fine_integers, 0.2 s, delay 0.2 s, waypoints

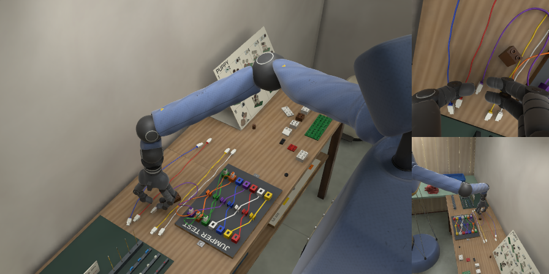R 821 -29 31, 0 5 -100, -88 -47 -2, 19, tips 0 -21 158, 15 20 160, -15 20 160. Base. Camera -80 654 1445, 49 -52 -69, -73 -68 -1
82111,-2885,3144,-26533,16021,416,1883,0,-2128,15818,1517,2018,16040,-1517,1993,15981,0,0,0

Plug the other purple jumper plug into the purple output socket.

81928,-2885,-121,-26540,16028,413,1866,0,-2055,15907,1517,2061,16034,-1517,1994,15974,-1,51,-3
